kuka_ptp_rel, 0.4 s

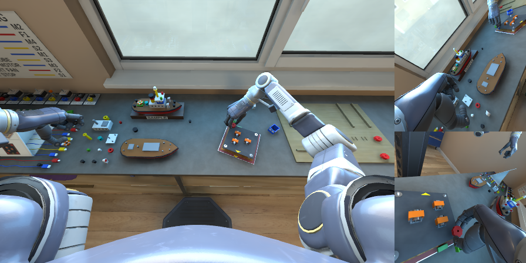R joints 36 64 -74 54 96 -92 -97, 517 -187 56, 0 -1 -100, -38 93 -1, 23, tips 14 28 124, 24 66 125, 7 66 125, -10 40 63, -21 39 57. L joints 102 64 -59 106 92 -94 -31, 344 421 232, 0 -1 -100, -88 48 0, 21, tips 17 -22 107, 17 -72 108, 6 -43 74, -10 -40 66, -21 -39 60. Torso joints 564. Base. Head 0 57. Camera 103 2 631, 54 0 -84, 0 -100 0

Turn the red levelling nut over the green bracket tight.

R: PTP_REL {A1 17.49, A2 -9.23, A3 -4.44, A4 25.67, A5 -18.74, A6 22.89, A7 49.82}
R: GRIP(7.1)
R: SET_index({index_x 0.2, index_y -1.1, index_z -0.3})
R: SET_middle({middle_x -0.5, middle_y -1.0, middle_z -0.1})
R: SET_ring({ring_x 0.1, ring_y -0.1, ring_z -2.5})
R: SET_little({little_x -0.4, little_y 0.3, little_z -2.1})
L: PTP_REL {A1 -0.13, A2 -0.02, A3 -0.10, A4 -0.11, A5 -0.12, A6 0.08, A7 -0.01}
L: GRIP(20.6)
